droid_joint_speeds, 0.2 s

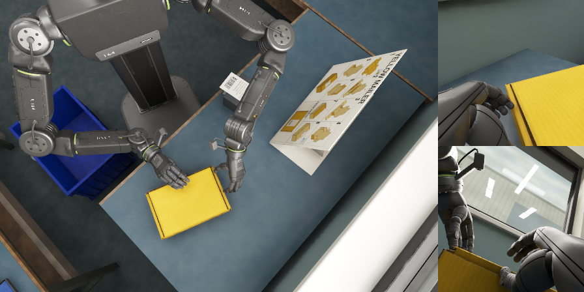R joints 39 35 -85 105 -64 -53 126, 517 -8 86, 72 48 -50, 57 0 82, 23, tips 16 37 99, 18 72 106, 3 72 106, -11 75 102, -23 76 91. L joints 63 45 -80 98 49 -41 78, 579 100 89, 0 -53 -85, -100 -6 4, 58, tips 13 -4 105, 18 -75 105, 3 -74 105, -11 -75 102, -23 -77 91. Torso joints 725. Base. Camera 704 27 1045, -24 11 -96, 41 91 1

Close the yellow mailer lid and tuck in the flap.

[0.21, 0.10, 0.01, 0.46, 1.16, -0.11, -0.75, 0.12, -0.009, -0.087, -0.011, 0.000, 0.000, 0.000, 0.000, 0.000, 0.000, 0.000, 0.000, 0.000, 0.000, 0.000, 0.000, 0.00, 0.01, 0.00, 0.02, -0.01, -0.01, 0.01, 0.28, 0.000, 0.000, 0.000, 0.000, 0.000, 0.000, 0.000, 0.000, 0.000, 0.000, 0.000, 0.000, 0.000, 0.000, 0.000, -0.001, 0.000, 0.000, 0.00]
